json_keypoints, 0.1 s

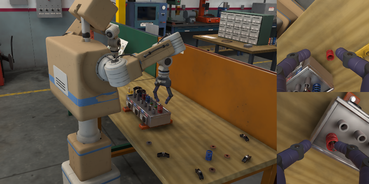R 413 -95 175, 1 0 -100, -36 93 0, 36, tips 0 -26 146, 0 26 146. L 356 358 197, -1 0 -100, 73 68 -1, 39, tips 0 28 146, 0 -28 147. Base. Camera -455 -1112 750, 53 77 -37, 83 -56 3
{"right": {"points": [411.4, -95.3, 294.8, 422.9, -121.0, 174.9, 403.0, -68.9, 174.7], "thumb": [0.0, -26.5, 145.6], "index": [0.0, 25.9, 146.1]}, "left": {"points": [357.2, 359.0, 317.1, 377.4, 378.5, 196.8, 333.9, 338.3, 197.5], "thumb": [0.0, 28.3, 146.0], "index": [0.0, -27.6, 146.7]}, "base": [0.0, 0.0, 0.000]}

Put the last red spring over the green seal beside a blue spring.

{"right": {"points": [388.3, -144.6, 310.5, 398.9, -170.8, 190.5, 378.8, -118.2, 190.4], "thumb": [0.0, -27.2, 146.5], "index": [0.0, 25.3, 146.0]}, "left": {"points": [382.4, 339.8, 278.7, 404.6, 359.0, 158.6, 359.6, 320.4, 158.7], "thumb": [0.0, 28.4, 145.9], "index": [0.0, -27.8, 146.7]}}
